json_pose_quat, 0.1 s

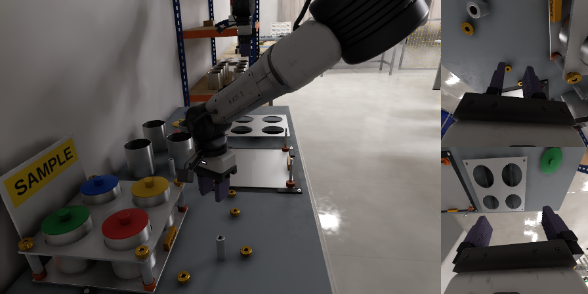R 331 -338 325, 0 0 -100, 0 -100 0, 94. L 457 363 107, 0 0 -100, 78 -62 0, 34. Base. Camera 421 908 471, 3 -91 -42, -100 0 -5
{"right": {"position": [0.331, -0.338, 0.325], "rotation": [0.000, -1.000, 0.000, 0.000], "gripper": 0.094}, "left": {"position": [0.457, 0.363, 0.107], "rotation": [0.000, -0.901, -0.434, 0.000], "gripper": 0.034}, "base": [0.000, 0.000, 0.000]}

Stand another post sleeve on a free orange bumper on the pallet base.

{"left": {"position": [0.450, 0.426, 0.095], "rotation": [0.002, -0.901, -0.435, 0.000]}}
